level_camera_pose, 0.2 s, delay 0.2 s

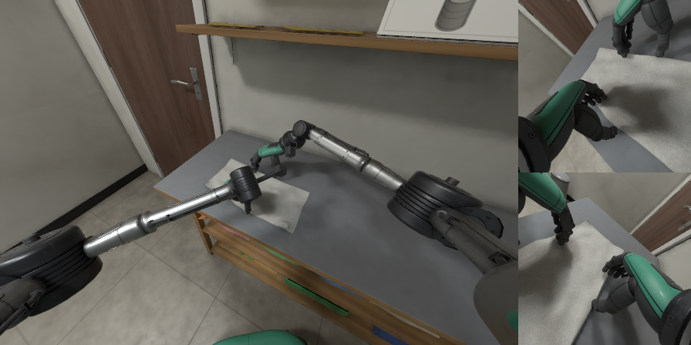R 32 449 489, -6 100 -5, -93 -4 36, 62, tips 15 8 124, 21 85 125, 4 86 125, -12 86 122, -27 88 109. L -45 459 353, 8 100 3, 49 -1 -87, 61, tips 15 -9 124, 21 -85 125, 4 -85 125, -13 -86 122, -28 -88 109. Base. Head -9 34. Camera 1281, 2 68 73, 100 -2 0
R508612372494600495407496536062t500500500i500500500m500500500r500500500l500500500 L489615338508600503549499413061t500500500i500500500m500500500r500500500l500500500 B500500500 E500500

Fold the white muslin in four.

R508613373493600495407496536063 L489615338508600502548498412063t500501500 E499500
